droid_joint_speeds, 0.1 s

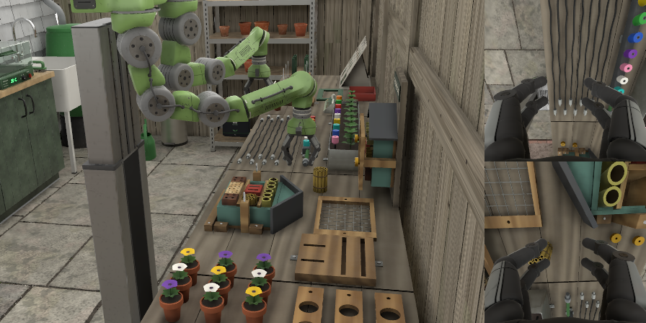R joints -30 12 52 41 131 134 -19, 517 54 132, -2 0 -100, -100 0 2, 54, tips 19 -35 146, 18 34 147, -18 34 146, -18 -34 147. L joints 60 -14 88 38 120 148 -121, 298 568 207, 0 0 -100, 100 -2 0, 56, tips 18 36 146, 18 -36 146, -18 -36 146, -18 36 146. Torso joints 811. Base. Camera 660 -1654 771, -18 92 -35, 98 19 -3

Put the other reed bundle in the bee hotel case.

[-0.04, 1.23, -1.12, -0.54, 0.45, -0.72, 0.49, 0.57, 0.000, 0.000, 0.000, 0.000, 0.000, 0.000, 0.000, 0.000, 0.000, 0.000, 0.000, 0.000, 0.00, 0.00, 0.00, 0.00, 0.00, 0.00, 0.00, 0.55, 0.000, 0.000, 0.000, 0.000, 0.000, 0.000, 0.000, 0.000, 0.000, 0.000, 0.000, 0.000, 0.000, 0.000, 0.000, 0.00]
